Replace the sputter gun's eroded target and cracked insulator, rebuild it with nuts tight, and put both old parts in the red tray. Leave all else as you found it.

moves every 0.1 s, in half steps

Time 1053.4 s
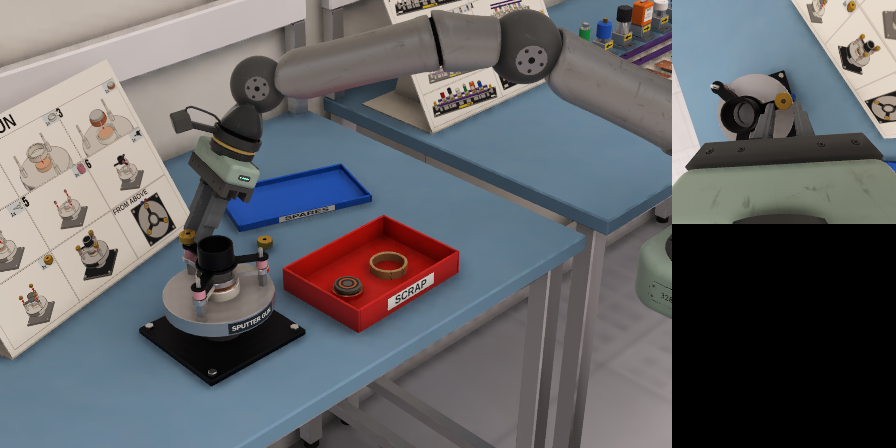C531 R446703586459588477450500587026e559641605

R472500495
R456500481
R470502481
R498502488
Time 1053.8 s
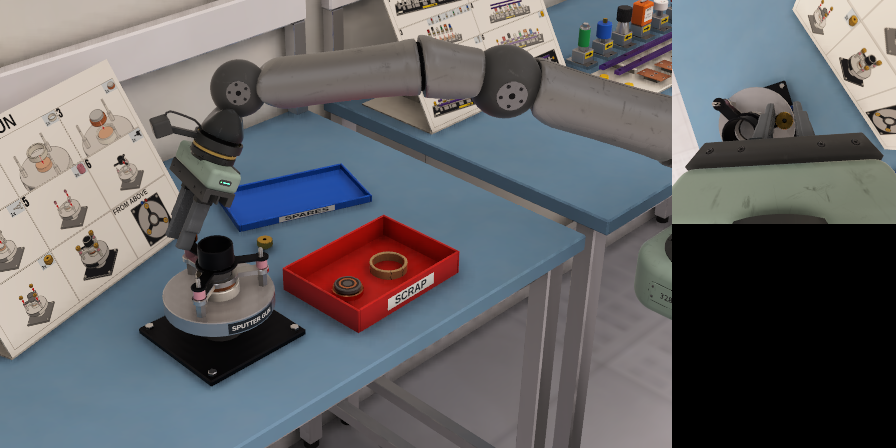C531 R440703582459588476450500587026e554653604

R526500505
R542500519
R531498521
R504500512
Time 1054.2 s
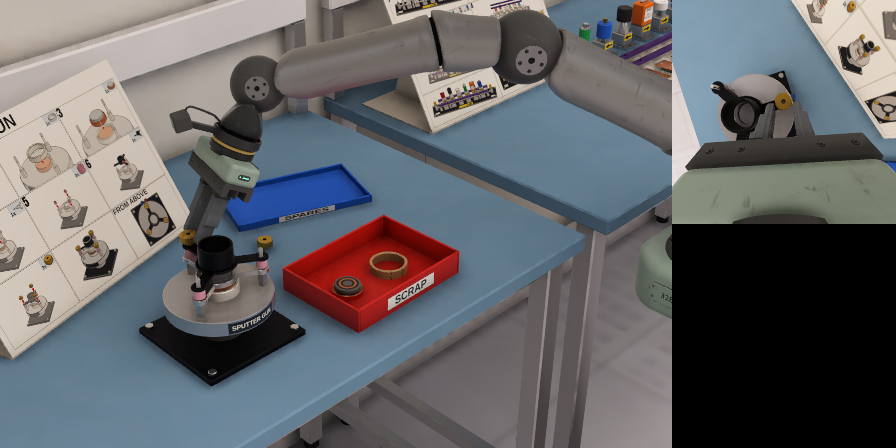C531 R445702586459588477450500587026e559641605

R472502495
R456500481
R470502481
R498502490
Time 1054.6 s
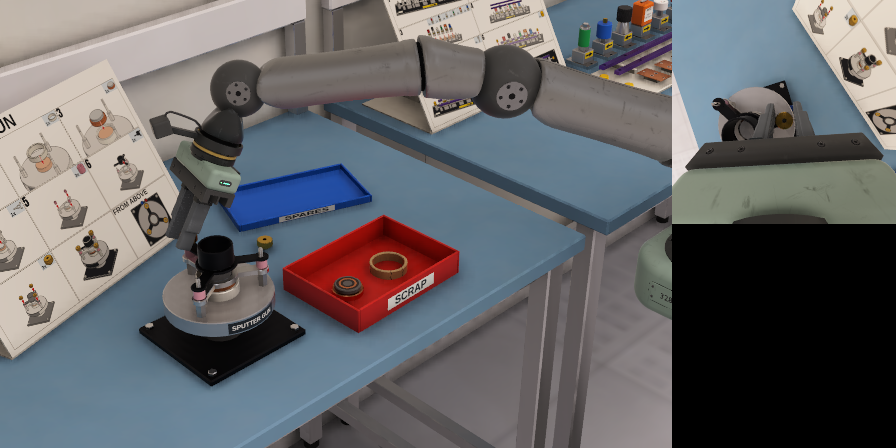C531 R440703582460588477450500587026e554653604

R526500505
R540500519
R531498521
R504498512
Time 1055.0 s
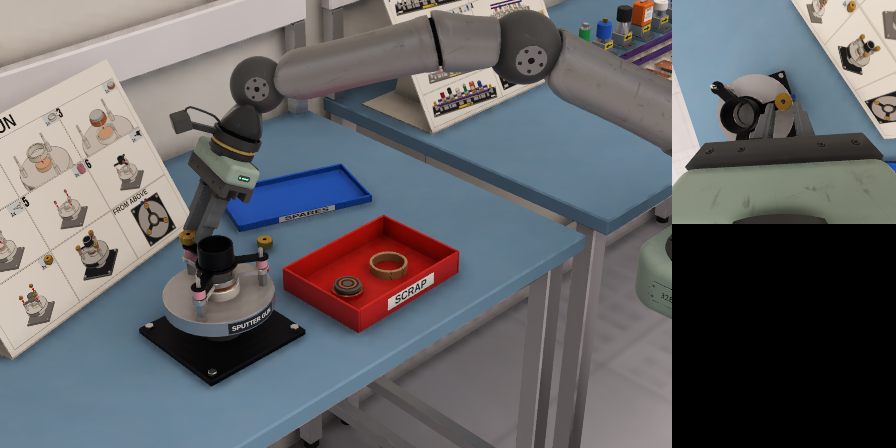C531 R445703586459588477450500587026e559642605

R474500495
R456500481
R470502481
R498502488
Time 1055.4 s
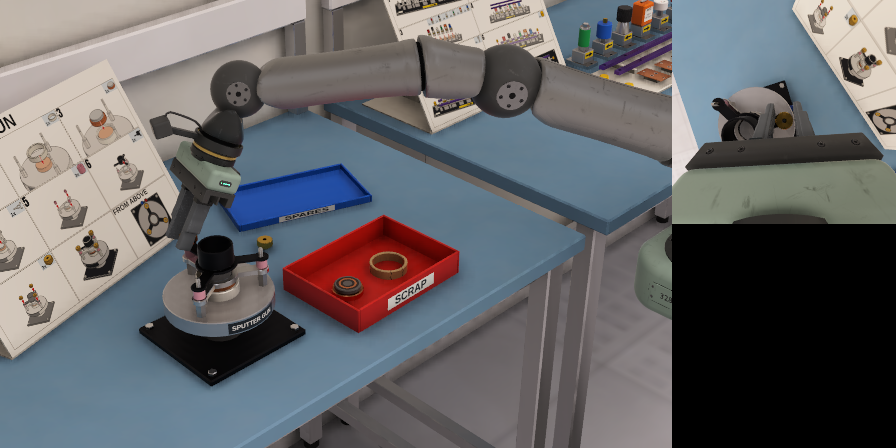C531 R440703582459588477450500587026e554653604

R526500505
R540500519e538422505
R531498521e526450505
R508498514
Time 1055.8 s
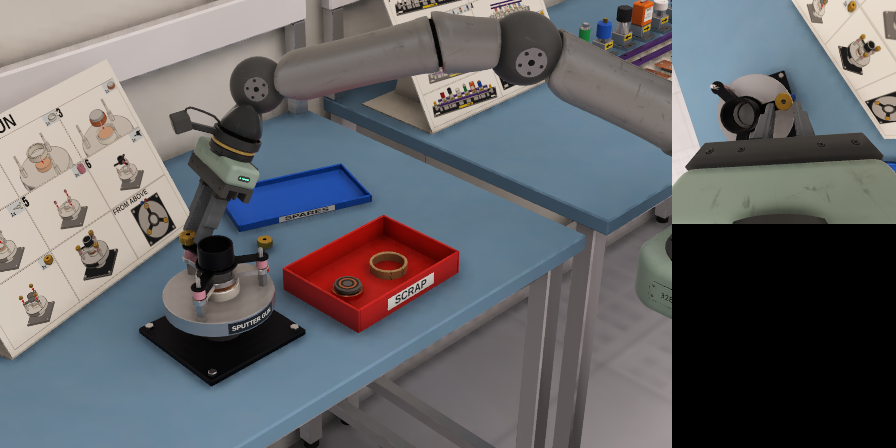C531 R446703586459588477450500587026e559642604

R498502510
hold
hold
R474500491
R454500479
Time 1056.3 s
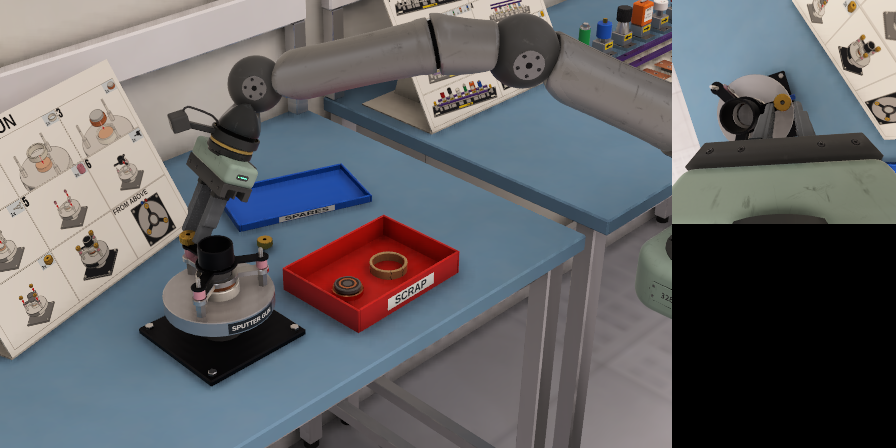C531 R444703585459588476450500587027e557645604

R468502479
R498502490
R526500505
R540500519
